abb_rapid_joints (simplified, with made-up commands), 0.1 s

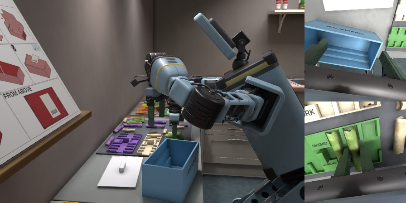R joints 116 16 -91 106 85 -89 78, 432 -9 43, 0 0 -100, 20 -98 0, 20. L joints 140 73 -83 119 108 -108 50, 401 357 230, 0 0 -100, 0 -100 0, 110. Torso joints 355. Base. Camera 53 1369 519, 33 -92 -21, -94 -34 0
T_ROB_R: MoveAbsJ [115.9,16.3,-90.7,106.0,84.8,-89.1,77.9], v10, fine, tool0;
T_ROB_R: g_MoveTo 20.1;
T_ROB_L: MoveAbsJ [139.6,72.7,-82.9,119.3,107.9,-108.3,49.9], v10, fine, tool0;
T_ROB_L: g_MoveTo 110.0;
Set_torso [354.6];
Set_base [0.0,0.0,0.0];

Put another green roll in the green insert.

T_ROB_R: MoveAbsJ [114.7,16.3,-91.6,105.7,83.2,-88.3,77.8], v100, fine, tool0;
T_ROB_R: g_MoveTo 20.0;
Set_base [-0.2,0.1,0.0];
